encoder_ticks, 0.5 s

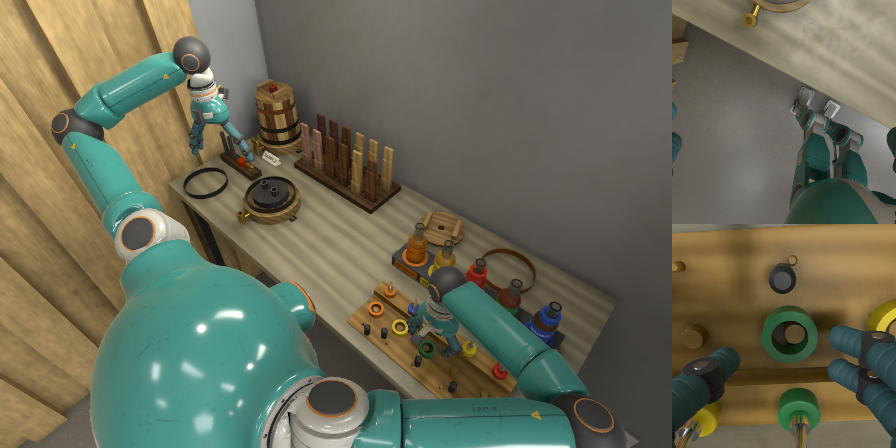R joints 79 69 -74 123 82 -80 -18, 385 -206 871, 1 0 -100, 1 100 0, 55, tips 0 -37 145, 12 36 147, -12 36 146. L joints 123 111 -79 116 -60 110 -29, 306 399 1173, 0 0 -100, 42 -91 0, 126, tips 0 75 145, 12 -74 147, -12 -74 147. Torso joints 467. Base. Camera -46 -370 1726, 47 51 -72, 70 -72 -5
2943,2834,1211,3445,2982,1142,1843,55,0,-37,145,12,36,147,-12,36,146,3452,3309,1147,3366,1364,3301,1718,126,0,75,145,12,-74,147,-12,-74,147,467,0,0,2048

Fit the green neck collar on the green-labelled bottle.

2932,2829,1205,3442,2967,1151,1843,51,0,-33,145,12,32,147,-12,32,146,3452,3309,1147,3366,1364,3301,1718,126,0,75,145,12,-74,147,-12,-74,147,467,0,0,2048
